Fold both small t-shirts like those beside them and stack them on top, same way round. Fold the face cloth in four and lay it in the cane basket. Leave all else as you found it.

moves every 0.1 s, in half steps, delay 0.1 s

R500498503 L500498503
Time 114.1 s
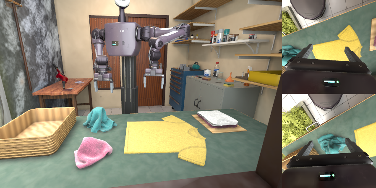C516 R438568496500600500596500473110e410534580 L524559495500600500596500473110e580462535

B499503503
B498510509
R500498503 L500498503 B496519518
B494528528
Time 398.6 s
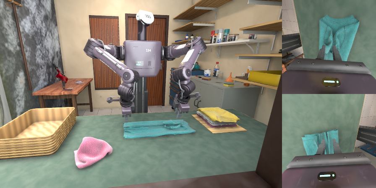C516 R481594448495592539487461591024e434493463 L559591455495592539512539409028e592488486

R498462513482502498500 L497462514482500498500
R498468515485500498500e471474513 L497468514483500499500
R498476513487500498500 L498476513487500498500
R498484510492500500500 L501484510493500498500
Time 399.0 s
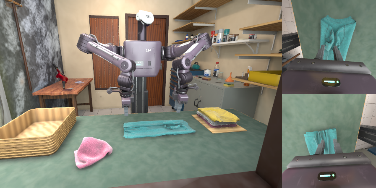C516 R480587450497596527487473595029e425488466 L558584457496596527513527405029e600483492

L500492506497500500500
R500498503
hold
hold
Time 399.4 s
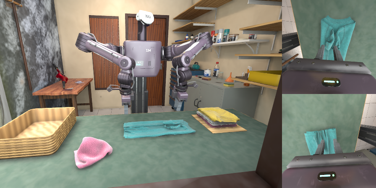C516 R480586451497597526487474596029e424487467 L558584457496597526513526404029e601482493

B500500499
B499503494
B496508483
B494513470
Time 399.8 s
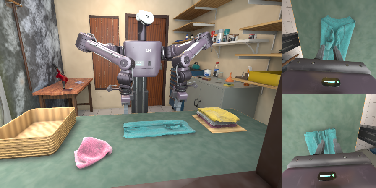C516 R479586452497597526489474596029e423487469 L557584457497597526510526404029e601482492

B492518458
B491523448
B489527440
B488530434
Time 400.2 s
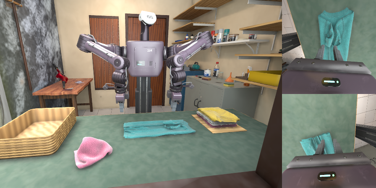C516 R471586462501597526504474596029e419487488 L549583455501597526496526404029e598482483

B487532429
B487533425
B487534424
B487533426
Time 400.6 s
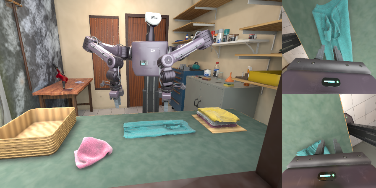C516 R464586479507597525526474593029e418487516 L538584455507597525474526407029e592482470

B488531430
B489528436
B490526443
B491522451
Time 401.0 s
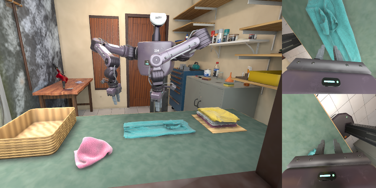C516 R460586495512597523544474586029e423487540 L528584456512597523456526414029e584482461

B493517461
B495511473
B497506485
hold
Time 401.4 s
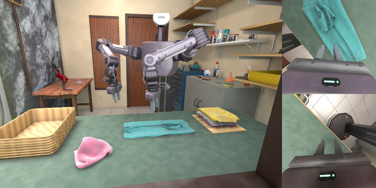C516 R460586502514597522552474582029e427487551 L524584458514597522448526418029e579482457

hold
hold
hold
hold
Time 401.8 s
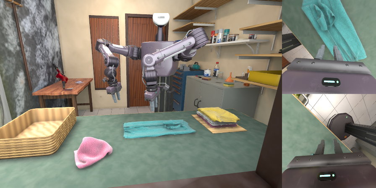C516 R459586502514597522552474582029e426487551 L523584458514597522448526418029e579482457

R503498500499504501500 L500498500499504501500
R504498496497508503503 L495498494498506504503
R507500493494510505500 L489500491500510506500
R508500490493514507500 L486500488498514507500
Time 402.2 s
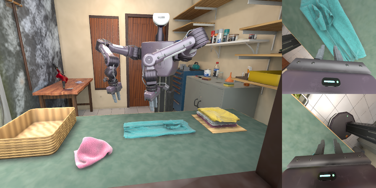C516 R460586501513597519556477579029e426487551 L522584456512597521444524421029e579482457

R509500486490518507500 L482500484497518508500
R512498484488522505500 L480500481497520508505
R512500484490522507500 L478500482497522508500
R512500481490522507503 L477500483495522510500
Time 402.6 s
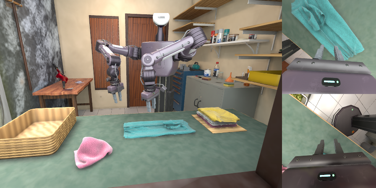C516 R462587497510599508570487570035e425489552 L517584451509598517429518431034e576482458

R517502480488522505500 L477500481495522510500
R515502478488522505500 L476502479497520508500
R514502477488522505500 L474504480497520508500
R515502475487522504503 L475504482497522508503
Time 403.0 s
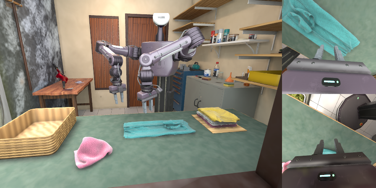C516 R465587492507600500580495559035e425490552 L512585447505599513420512442034e573482458

R517504474489524502500 L473504482495522507500
R518504473489524502500 L470506482495522507504e474518502
R520506468487522501500 L468508480495522507500
R522508464487522501500e512508478 L468508480495522507505
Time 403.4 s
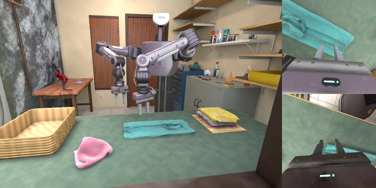C516 R469588485505599489590500544038e426493549 L505586443502599510410506456034e568484459

R522508461489522499500 L466510480495522507500
R525508459489522499500 L463512480495522507500
R528514453489524497500 L458516481497522506500e451530512
R531518450490522495500 L456522481497522503500e446542514
